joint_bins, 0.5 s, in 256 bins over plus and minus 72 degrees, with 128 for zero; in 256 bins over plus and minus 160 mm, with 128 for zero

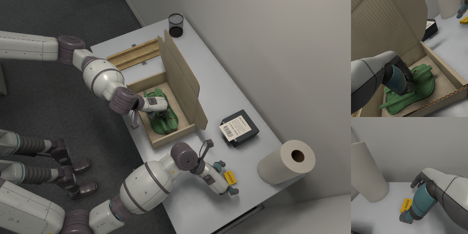R joints 47 41 -22 84 -1 -78 120, 844 -569 71, 64 -3 -77, -5 -100 0, 64, tips 22 1 153, 22 116 154, 8 55 93. L joints 72 8 -71 94 16 -94 69, 699 -184 73, 5 5 -100, -100 0 -5, 9, tips 22 -42 153, 30 -71 155, 6 -72 154. Torso joints 521. Base. Camera 574 -627 992, 19 39 -90, 90 -43 0

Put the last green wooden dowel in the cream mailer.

128 128 128 128 128 128 128 138 128 128 128 128 128 128 128 128 128 125 128 128 125 127 132 128 0 128 128 128 128 128 128 128 128 128 128 128 128 128
